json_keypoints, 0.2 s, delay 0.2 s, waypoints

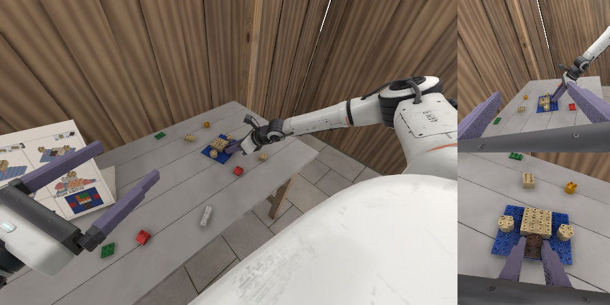R 587 -353 28, 65 27 -71, 39 -92 1, 31. L 424 7 315, 54 -83 -13, -84 -53 -14, 128. Base. Camera 136 -44 560, 58 -39 -72, -55 -83 0
{"right": {"points": [507.9, -385.2, 113.2, 576.7, -329.7, 28.1, 596.3, -376.4, 28.5]}, "left": {"points": [359.2, 106.9, 331.4, 362.4, -31.5, 304.6, 486.4, 46.4, 325.9]}, "base": [0.0, 0.0, 0.000]}

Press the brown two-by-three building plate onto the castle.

{"right": {"points": [505.0, -385.5, 94.7, 575.7, -345.9, 5.7, 583.2, -364.4, 5.7]}, "left": {"points": [359.9, 105.6, 331.0, 363.1, -32.7, 304.2, 487.1, 45.2, 325.4]}}
